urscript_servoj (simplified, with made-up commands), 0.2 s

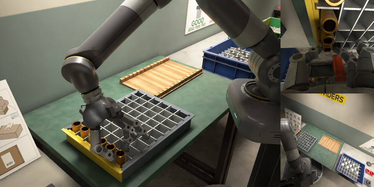R joints -3 43 17 91 -15 80 120, 533 213 937, -40 20 -89, -61 -79 9, 33, tips 0 -28 175, 30 95 176, 0 28 178, -30 95 176. Torso joints 767. Base. Camera 433 822 1501, 5 -86 -51, -100 -7 2
servoj([-0.0504, 0.7421, 0.2961, 1.5811, -0.2660, 1.4002, 2.0897])
rq_move(199)
set_thumb([0.000, -0.028, 0.175])
set_index([0.030, 0.095, 0.176])
set_middle([0.000, 0.028, 0.178])
set_ring([-0.030, 0.095, 0.176])
set_torso([0.767])
set_base([0.000, 0.000, 0.0000])

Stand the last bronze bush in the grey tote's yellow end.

servoj([-0.0403, 0.6976, 0.3150, 1.5767, -0.2929, 1.4513, 2.0932])
rq_move(170)
set_thumb([0.000, -0.038, 0.176])
set_index([0.030, 0.112, 0.167])
set_middle([0.000, 0.037, 0.178])
set_ring([-0.030, 0.112, 0.167])
set_base([0.000, 0.000, 0.0002])
